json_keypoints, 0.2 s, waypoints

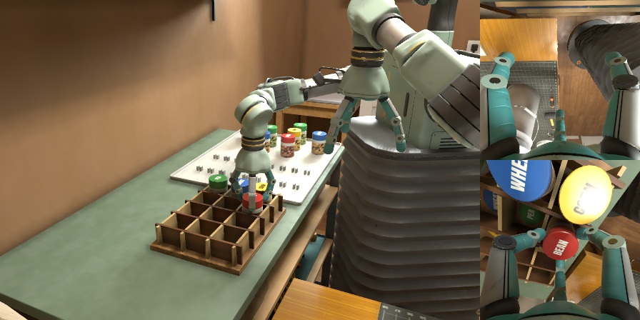R 493 51 92, 0 0 -100, -79 61 0, 53, tips 0 -34 146, 31 18 146, -29 17 146. L 303 257 327, 0 0 -100, 0 -100 0, 142, tips 0 82 147, 71 -41 147, -71 -41 147. Base. Camera 601 1011 594, -7 -93 -37, -100 8 0
{"right": {"points": [492.8, 51.6, 212.1, 522.2, 29.3, 92.2, 464.3, 73.6, 91.9], "thumb": [0.0, -33.9, 146.0], "index": [30.7, 17.8, 145.9], "middle": [-29.1, 17.5, 146.1]}, "left": {"points": [302.8, 257.2, 447.3, 302.6, 175.8, 327.5, 302.7, 337.9, 327.1], "thumb": [0.0, 82.0, 146.6], "index": [71.1, -41.1, 146.5], "middle": [-71.1, -41.0, 146.5]}, "base": [0.0, 0.0, 0.000]}

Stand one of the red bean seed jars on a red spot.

{"right": {"points": [493.2, 51.6, 210.8, 524.6, 27.6, 90.9, 462.5, 75.1, 90.6], "thumb": [0.0, -36.9, 146.0], "index": [33.7, 19.8, 145.9], "middle": [-32.1, 19.5, 146.1]}, "left": {"points": [303.6, 257.2, 447.3, 303.5, 175.9, 327.4, 303.5, 338.0, 327.1]}}
